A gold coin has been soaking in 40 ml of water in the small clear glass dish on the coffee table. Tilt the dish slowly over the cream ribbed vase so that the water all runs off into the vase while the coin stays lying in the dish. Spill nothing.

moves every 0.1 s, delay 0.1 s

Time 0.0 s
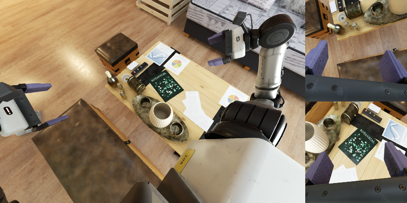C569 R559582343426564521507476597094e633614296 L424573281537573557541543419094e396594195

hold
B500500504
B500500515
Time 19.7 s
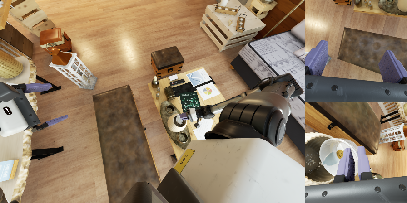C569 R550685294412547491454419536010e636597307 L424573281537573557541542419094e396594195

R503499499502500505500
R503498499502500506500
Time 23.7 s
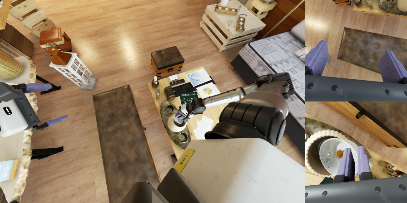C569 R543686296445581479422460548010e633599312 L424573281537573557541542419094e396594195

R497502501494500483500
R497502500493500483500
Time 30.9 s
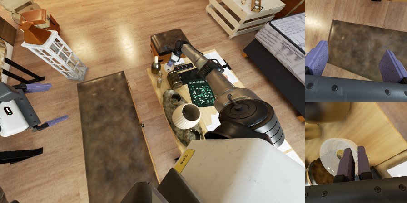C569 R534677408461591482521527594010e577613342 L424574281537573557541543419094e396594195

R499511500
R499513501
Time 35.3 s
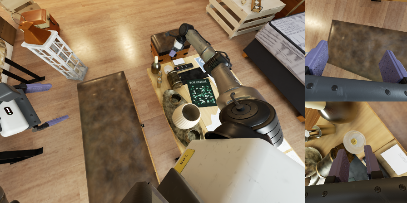C569 R535653413461590482522528594030e582605345 L424574281537573557541543419094e396594195

hold
hold
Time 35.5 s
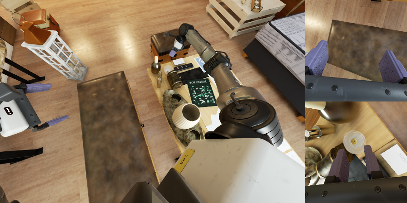C569 R535653413461590482522528594030e582605345 L424574281537573557541543419094e396594195

hold
hold
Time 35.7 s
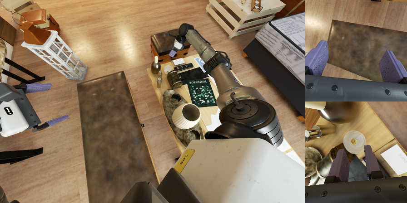C569 R535653413461590482522528594030e582605345 L424574281537573557541543419094e396594195

done
